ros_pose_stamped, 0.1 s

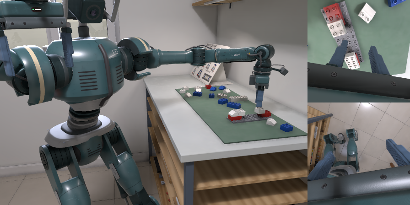R 315 -273 1194, 0 0 -100, 0 -100 0, 110. L 469 532 937, -1 0 -100, 43 -90 0, 45. Base. Camera 827 -465 1266, -67 68 -31, 72 69 -4
right_pose: {position: {x: 0.3145, y: -0.2726, z: 1.1940}, orientation: {x: -1.000, y: 0.000, z: -0.001, w: 0.000}}
right_gripper: {position: 0.1100}
left_pose: {position: {x: 0.4687, y: 0.5321, z: 0.9374}, orientation: {x: 0.975, y: 0.221, z: -0.005, w: 0.001}}
left_gripper: {position: 0.0454}
base: {forward: 0.0000, left: 0.0000, turn_left: 0.000}

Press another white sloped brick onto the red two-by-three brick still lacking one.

right_pose: {position: {x: 0.3146, y: -0.2726, z: 1.1937}, orientation: {x: -1.000, y: 0.000, z: 0.000, w: 0.001}}
left_pose: {position: {x: 0.5041, y: 0.5445, z: 0.9174}, orientation: {x: 0.996, y: 0.088, z: 0.000, w: 0.000}}
base: {forward: -0.0001, left: 0.0001, turn_left: 0.000}
